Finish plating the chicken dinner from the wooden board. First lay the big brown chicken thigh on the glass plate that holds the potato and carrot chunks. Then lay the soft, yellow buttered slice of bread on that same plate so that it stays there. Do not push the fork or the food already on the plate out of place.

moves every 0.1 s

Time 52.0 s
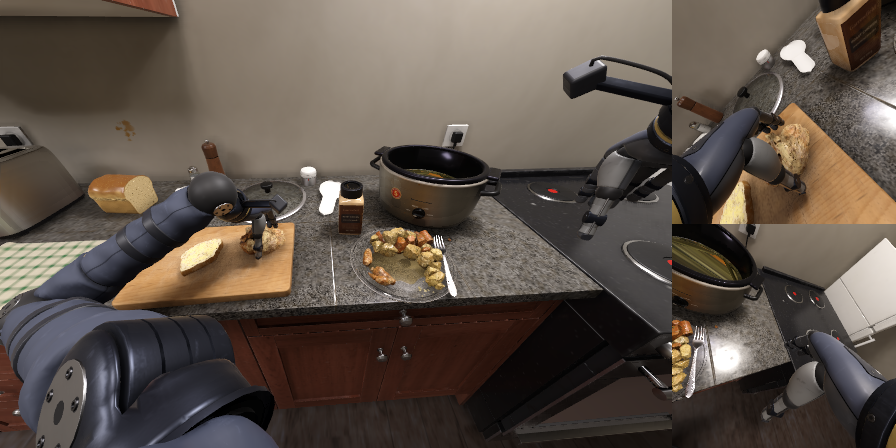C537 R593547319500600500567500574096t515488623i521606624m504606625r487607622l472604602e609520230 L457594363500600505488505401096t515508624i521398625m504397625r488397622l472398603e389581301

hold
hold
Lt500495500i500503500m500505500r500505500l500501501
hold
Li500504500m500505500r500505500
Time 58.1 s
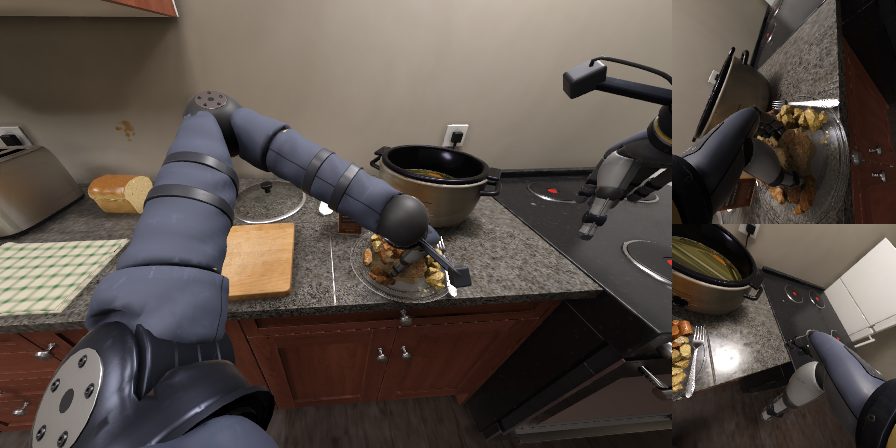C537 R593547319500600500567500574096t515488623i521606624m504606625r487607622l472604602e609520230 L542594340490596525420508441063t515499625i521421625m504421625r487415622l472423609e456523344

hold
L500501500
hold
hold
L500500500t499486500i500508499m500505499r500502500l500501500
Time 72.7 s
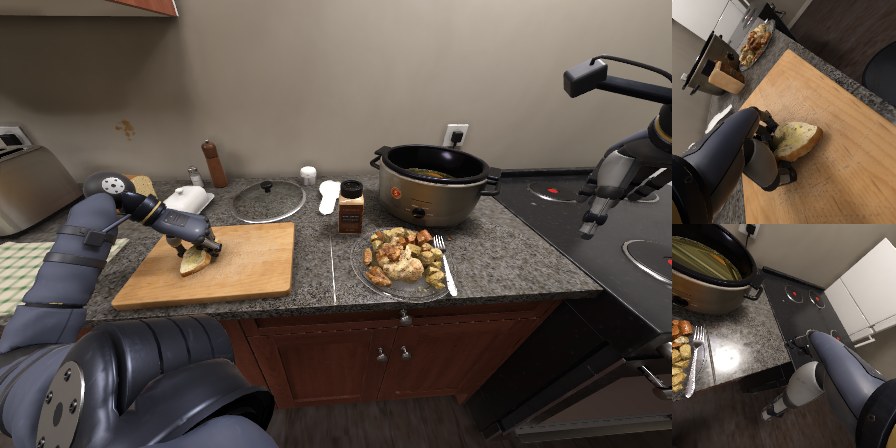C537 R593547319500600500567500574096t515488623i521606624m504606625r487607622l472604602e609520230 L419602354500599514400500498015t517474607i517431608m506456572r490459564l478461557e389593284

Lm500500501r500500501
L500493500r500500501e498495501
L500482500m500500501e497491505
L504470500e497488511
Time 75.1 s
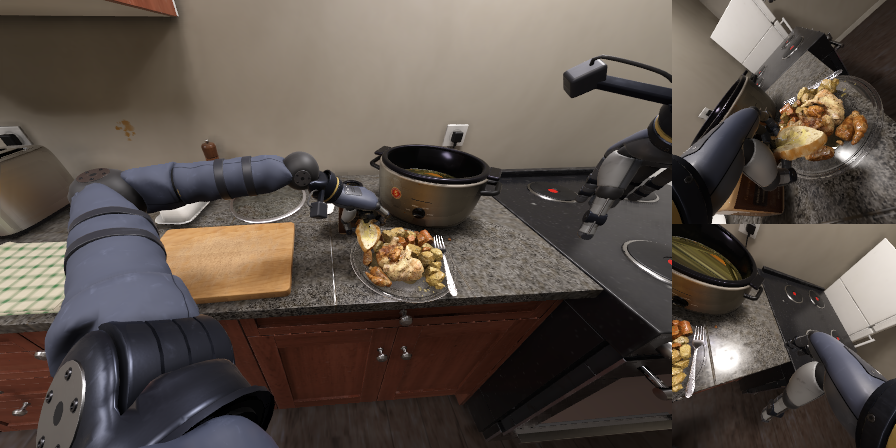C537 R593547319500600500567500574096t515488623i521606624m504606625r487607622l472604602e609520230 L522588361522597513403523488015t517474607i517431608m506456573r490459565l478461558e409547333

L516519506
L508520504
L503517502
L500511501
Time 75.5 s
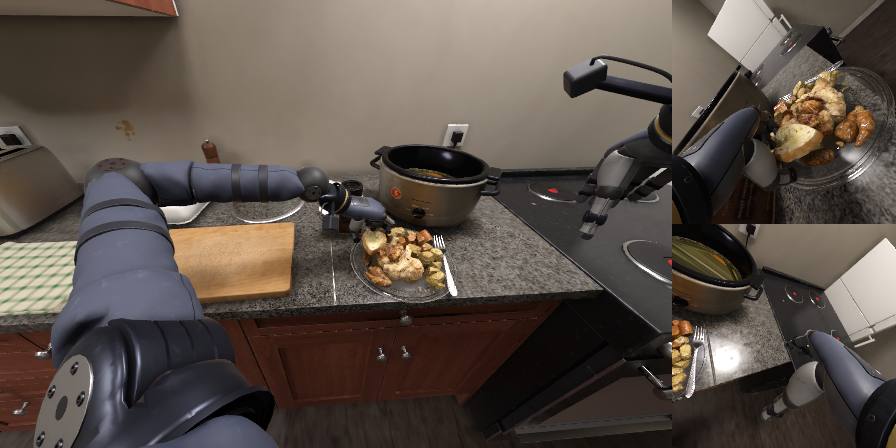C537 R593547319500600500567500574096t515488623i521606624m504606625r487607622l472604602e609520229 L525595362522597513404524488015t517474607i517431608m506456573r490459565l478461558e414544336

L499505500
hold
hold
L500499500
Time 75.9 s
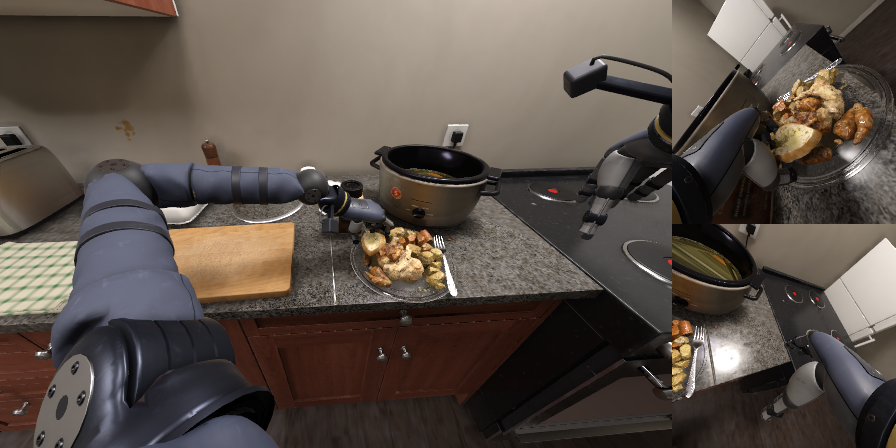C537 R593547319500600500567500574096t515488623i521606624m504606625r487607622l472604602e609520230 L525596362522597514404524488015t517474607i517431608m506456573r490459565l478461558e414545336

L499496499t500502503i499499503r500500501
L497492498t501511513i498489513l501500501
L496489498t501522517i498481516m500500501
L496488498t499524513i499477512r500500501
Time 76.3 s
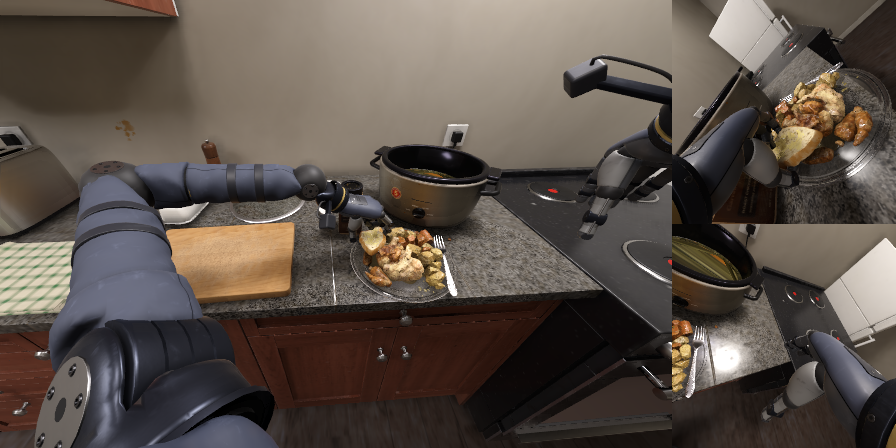C537 R593547319500600500567500574096t515488623i521606624m504606625r487607622l472604602e609520230 L524593362523596514404524488038t518490622i515416623m506456574r490459566l479461559e413545335

L496490498t499517506
L497491499t498508501
L498487499t498502500
L499481499
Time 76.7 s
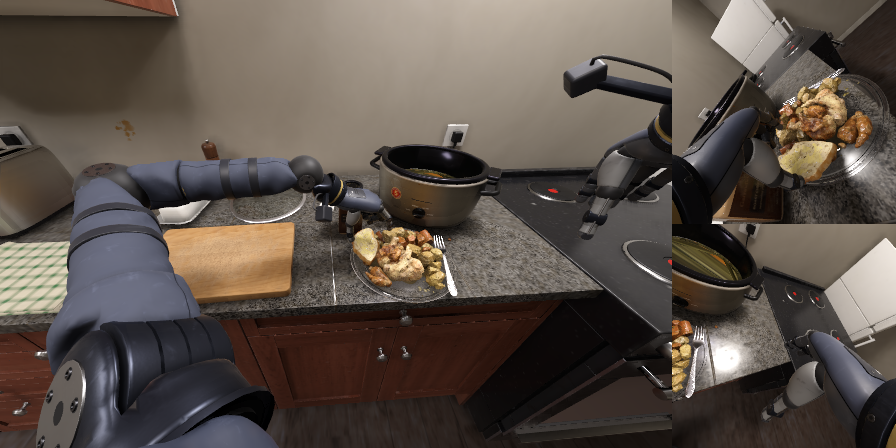C537 R593547319500600500567500574096t515488623i521606624m504606625r487607622l472604602e609520229 L522588361523596514404524488056t515501624i515405625m506456574r490459566l479461559e411545334

L497473497
L493467493
L483468483498499500500
L473472474497498501500
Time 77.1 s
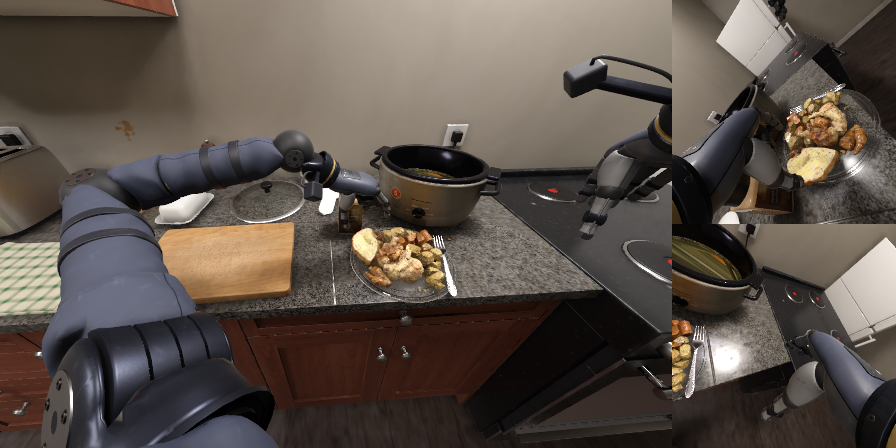C537 R593547319500600500567500574096t515488623i521606624m504606625r487607622l472604602e609520230 L517575356522597512404524487056t515501624i515405625m506456574r490459566l479461559e408546332

L468477469496498502500
L468480469495498503500
L471482471494498503500
L474484473495498503500
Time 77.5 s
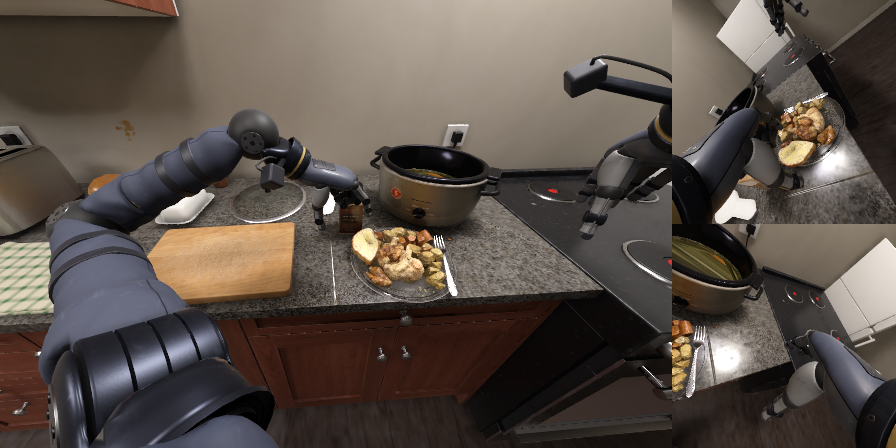C537 R593547319500600500567500574096t515488623i521606624m504606625r487607622l472604602e609520230 L504566344519598507404520482056t515501624i515405625m506456574r490459566l479461559e401557326

L477486476496498502500
L480488480497498502500
L488493488
hold
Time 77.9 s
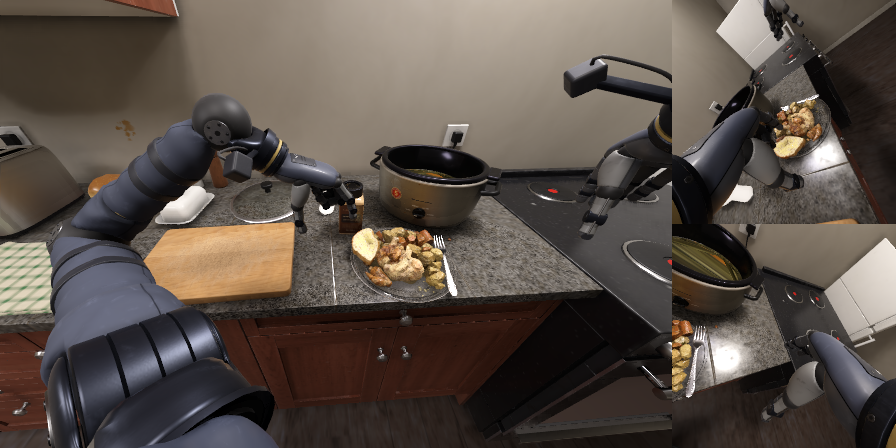C537 R593547319500600500567500574096t515488623i521606624m504606625r487607622l472604602e610520230 L497562337517598505404518480056t515501624i515405625m506456574r490459566l479461559e399563324

L500500500
L500500500499500500500
L500500500
hold
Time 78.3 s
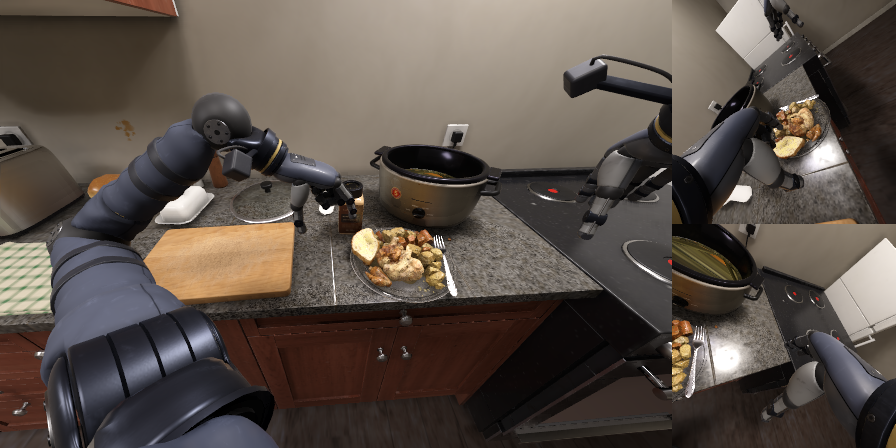C537 R593547319500600500567500574096t515488623i521606624m504606625r487607622l472604602e609520230 L497562337517598504404518479056t515501624i515405625m506456574r490459566l479461559e399563324

hold
hold
hold
hold
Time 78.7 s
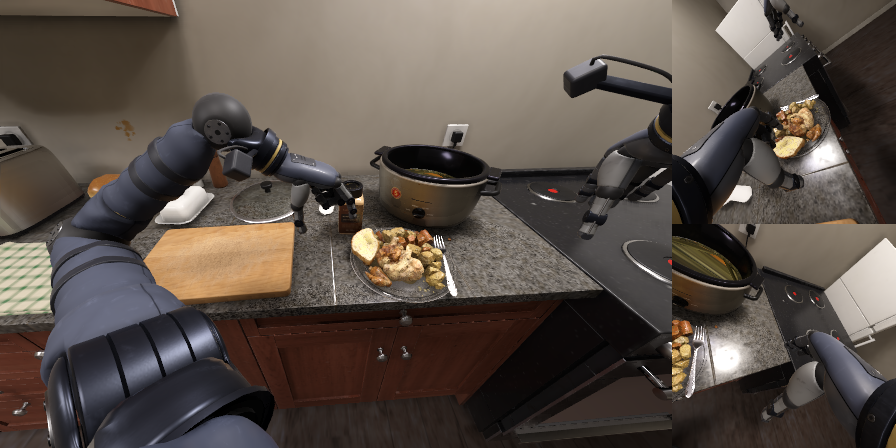C537 R593547319500600500567500574096t515488623i521606624m504606625r487607622l472604602e609520230 L497562337517598504404518479056t515501624i515405625m506456574r490459566l479461559e399563324

hold
hold
hold
hold
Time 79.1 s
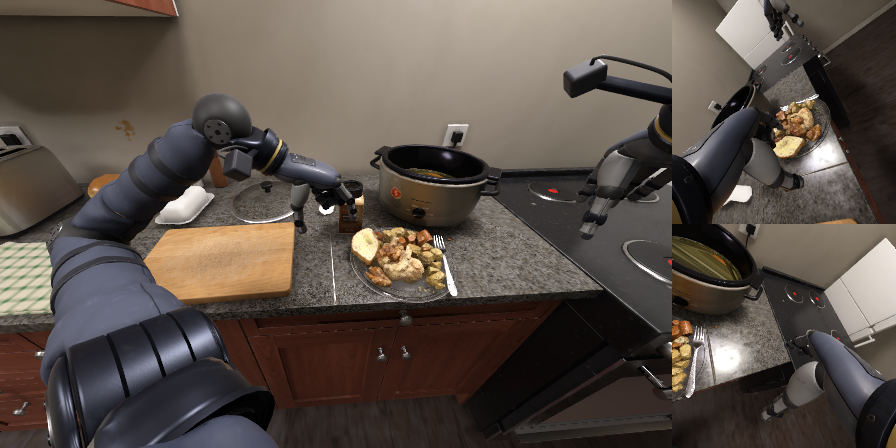C537 R593547319500600500567500574096t515488623i521606624m504606625r487607622l472604602e609520230 L497562337517598504404518479056t515501624i515405625m506456574r490459566l479461559e399563324

done
